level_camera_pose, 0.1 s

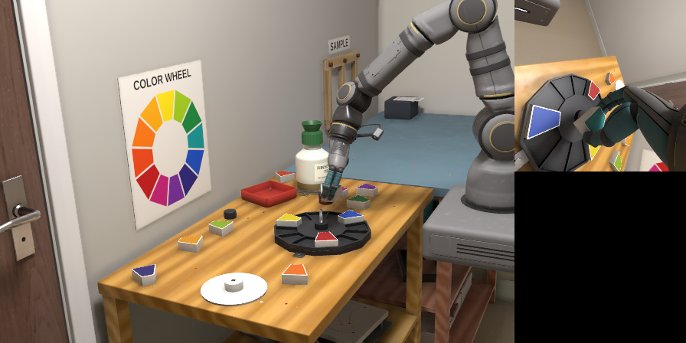R 143 447 1314, -24 95 20, -29 13 -95, 43, tips 13 12 104, 18 67 105, 3 67 105. Base. Camera 552, -2 29 96, 100 6 0
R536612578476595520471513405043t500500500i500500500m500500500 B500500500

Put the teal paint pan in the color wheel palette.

R540619590484595525454515413028t501519497i499487498m500493499
